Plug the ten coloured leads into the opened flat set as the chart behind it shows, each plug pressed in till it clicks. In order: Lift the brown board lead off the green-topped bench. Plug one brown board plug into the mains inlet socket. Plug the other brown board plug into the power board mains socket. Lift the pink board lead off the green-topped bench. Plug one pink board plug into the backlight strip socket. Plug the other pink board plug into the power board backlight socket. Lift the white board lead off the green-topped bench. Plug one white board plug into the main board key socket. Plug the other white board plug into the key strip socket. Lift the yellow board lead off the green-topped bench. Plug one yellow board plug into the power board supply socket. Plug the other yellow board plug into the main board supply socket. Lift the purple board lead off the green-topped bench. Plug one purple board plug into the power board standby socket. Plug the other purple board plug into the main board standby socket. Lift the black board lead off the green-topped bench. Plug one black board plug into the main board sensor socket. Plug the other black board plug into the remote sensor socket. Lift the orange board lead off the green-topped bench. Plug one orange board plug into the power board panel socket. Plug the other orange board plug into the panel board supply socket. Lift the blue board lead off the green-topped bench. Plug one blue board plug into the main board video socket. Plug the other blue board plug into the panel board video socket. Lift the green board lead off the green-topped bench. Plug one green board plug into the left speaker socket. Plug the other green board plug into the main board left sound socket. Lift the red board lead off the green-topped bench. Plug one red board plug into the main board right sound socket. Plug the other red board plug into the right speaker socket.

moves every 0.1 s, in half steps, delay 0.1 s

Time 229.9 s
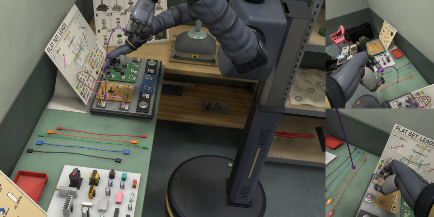C541 R465731570497594466400500510013t515527625i515566625m506544574r490540566l479539560e527704655 L478664540458591504510500600002t517466606i518443608m506455563r490457556l478459551e524598493

R494502487
R487506471
R482510449500502500500
R477514435501502501500
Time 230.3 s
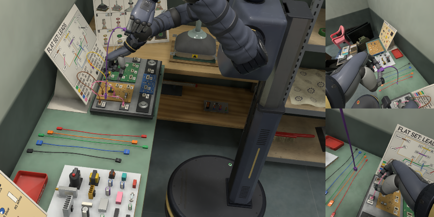C541 R462732564497594466401500510013t515527625i515566625m506544574r490540566l479539560e524705649 L478664541458591504510500600002t517466606i518443608m506455563r490457556l478459551e524598493

R473516422503502500500e472498423
R473514416503502500500e472492418
R483508430501502501500
R491502451
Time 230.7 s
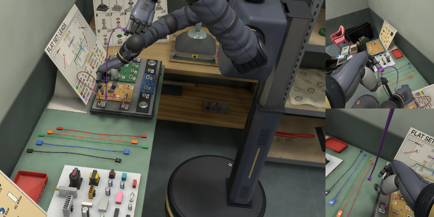C541 R457735547496595468401500512013t515527625i515566625m506544574r490540566l479539560e519704632 L478664540458591504509500600002t517466606i518443608m506455563r490457556l478459551e524598493

R497498473
R499498487
hold
hold
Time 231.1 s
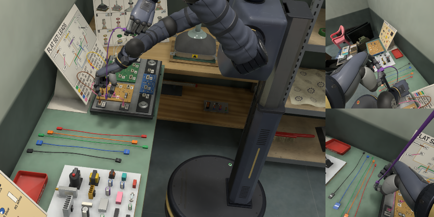C541 R457735543496595468401500512013t515527625i515566625m506544574r490540566l479539560e518704628 L478664540458591504510500600002t517466606i518443608m506455563r490457556l478459551e524598493

hold
R506502500500498500500t500506500i500496500
R510502502500494500500
Rt500506500i500495500
R503500500t500505500i501495500
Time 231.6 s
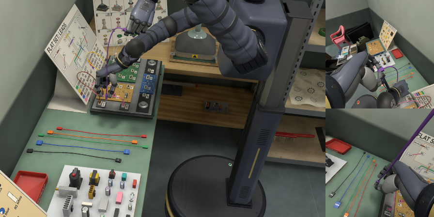C541 R458736544496595468400499509006t515532625i515563625m506544574r490540566l479539560e518704630 L478664540458591504510500600002t517466606i518443608m506455563r490457556l478459551e524598493

Rt500505500i501495500
Rt500505500i501495500
Rt500505500i500495500
Rt500503499i500498499
